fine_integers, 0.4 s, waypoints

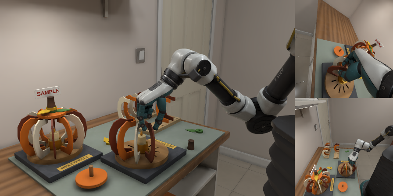R 420 -267 163, 5 1 -100, 96 29 5, 10, tips 15 29 124, 15 63 125, 6 44 71, -10 41 61, -22 40 56. Base. Camera 429 388 422, 0 -97 -25, -100 0 1
41960,-26725,16319,18481,24942,631,969,1532,2862,12406,1531,6276,12543,643,4385,7099,-969,4141,6068,-2192,3960,5554,0,0,0

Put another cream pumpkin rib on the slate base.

41978,-26652,16592,18480,24943,632,621,1487,3112,12379,1478,6245,12583,643,4385,7299,-969,4041,6568,-2183,3991,5852,-6,-8,2
